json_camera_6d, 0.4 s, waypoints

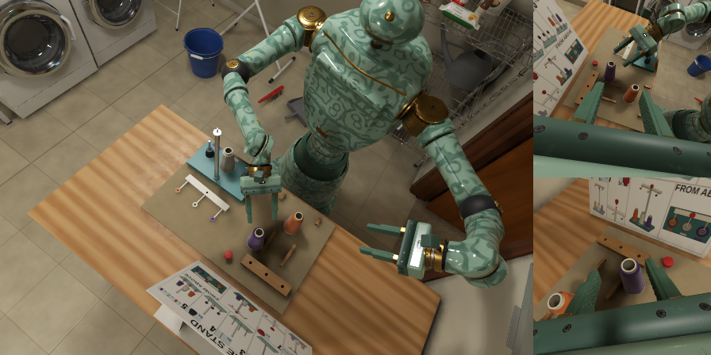R -13 115 899, 4 99 15, -98 7 -21, 62. L 237 142 715, -81 -11 57, 43 -77 47, 50. Base. Camera 994, 15 -46 -88
{"right": {"position": [-0.013, 0.115, 0.899], "rotation": [0.216, 0.137, -0.967, -0.976, 0.074, -0.207], "gripper": 0.062}, "left": {"position": [0.237, 0.142, 0.715], "rotation": [-0.388, -0.634, -0.669, 0.434, -0.766, 0.474], "gripper": 0.050}, "base": [0.000, 0.000, 0.000]}

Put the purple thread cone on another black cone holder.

{"right": {"position": [-0.020, 0.142, 0.903], "rotation": [0.216, 0.131, -0.967, -0.976, 0.069, -0.209], "gripper": 0.062}, "left": {"position": [0.237, 0.141, 0.715], "rotation": [-0.387, -0.634, -0.669, 0.434, -0.766, 0.474], "gripper": 0.050}, "base": [0.000, 0.000, 0.000]}
